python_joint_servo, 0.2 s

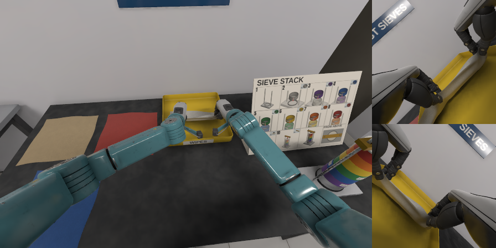R joints 37 15 -32 81 1 -40 30, 662 -142 845, 44 8 -89, 88 14 45, 0, tips 14 39 126, 21 51 126, 4 51 125. L joints 55 9 -69 74 -14 -58 75, 645 17 845, 46 -2 -89, -89 3 -46, 0, tips 15 -36 125, 23 -50 126, 3 -48 126. Torso joints 298. Base. Head 0 48. Camera 150 0 1351, 67 0 -74, 0 -100 0
right.servo_j([0.646, 0.267, -0.556, 1.418, 0.017, -0.696, 0.518])
right.gripper.move(0.000)
right.move_thumb(0.014, 0.039, 0.126)
right.move_index(0.021, 0.051, 0.126)
right.move_middle(0.004, 0.051, 0.125)
left.servo_j([0.957, 0.155, -1.199, 1.286, -0.245, -1.016, 1.304])
left.gripper.move(0.000)
left.move_thumb(0.015, -0.036, 0.125)
left.move_index(0.023, -0.050, 0.126)
left.move_middle(0.003, -0.048, 0.126)
torso.move(0.298)
base.move(0.000, 0.000, 0.000)
head.move(0.001, 0.839)

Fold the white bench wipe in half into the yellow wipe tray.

right.servo_j([0.604, 0.273, -0.554, 1.446, -0.007, -0.698, 0.525])
right.move_thumb(0.017, 0.053, 0.121)
right.move_index(0.020, 0.043, 0.123)
right.move_middle(0.004, 0.047, 0.124)
left.servo_j([0.923, 0.161, -1.206, 1.305, -0.271, -1.025, 1.321])
left.move_thumb(0.016, -0.050, 0.121)
left.move_index(0.021, -0.041, 0.122)
left.move_middle(0.004, -0.043, 0.123)
